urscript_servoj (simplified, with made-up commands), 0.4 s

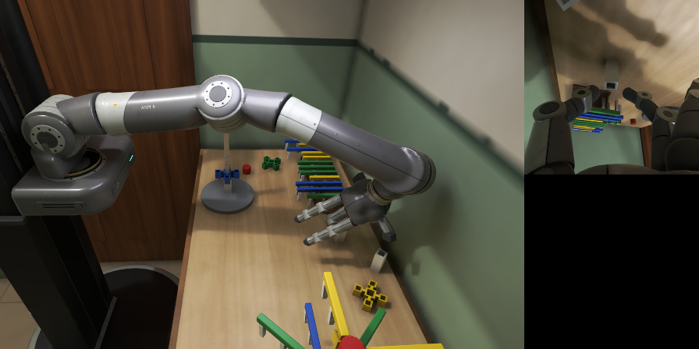R joints 1 75 -50 40 24 125 86, 749 -86 91, -15 45 -88, -95 -32 -1, 36, tips 0 -31 175, 30 122 159, 0 28 178, -30 125 157. Torso joints 726. Base. Camera 473 -698 675, 7 81 -58, 100 -6 4
servoj([0.0154, 1.3083, -0.8724, 0.6952, 0.4147, 2.1756, 1.5091])
rq_move(194)
set_thumb([0.000, -0.031, 0.175])
set_index([0.030, 0.122, 0.159])
set_middle([0.000, 0.028, 0.178])
set_ring([-0.030, 0.125, 0.157])
set_torso([0.726])
set_base([0.000, 0.000, 0.0000])

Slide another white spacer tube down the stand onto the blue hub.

servoj([-0.0017, 1.3405, -0.9085, 0.7180, 0.4839, 2.1388, 1.5212])
rq_move(193)
set_thumb([0.000, -0.032, 0.175])
set_index([0.030, 0.126, 0.156])
set_middle([0.000, 0.029, 0.178])
set_torso([0.725])
set_base([0.000, 0.000, 0.0001])
